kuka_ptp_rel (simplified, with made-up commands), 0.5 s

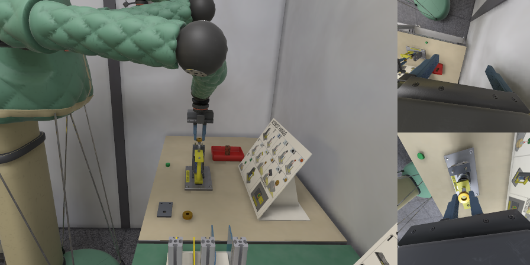R joints 86 19 -111 109 -101 70 2, 623 82 201, 0 0 -100, 100 1 0, 25. L joints 99 -7 63 137 64 102 46, 301 578 640, 0 0 -100, 0 100 0, 110. Torso joints 865. Base. Camera 586 -992 602, 3 94 -33, 100 -2 3

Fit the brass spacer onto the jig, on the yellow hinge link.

R: PTP_REL {A1 -0.37, A2 -0.06, A3 -0.20, A4 -0.29, A5 -0.37, A6 -0.24, A7 -0.07}
R: GRIP(0.4)
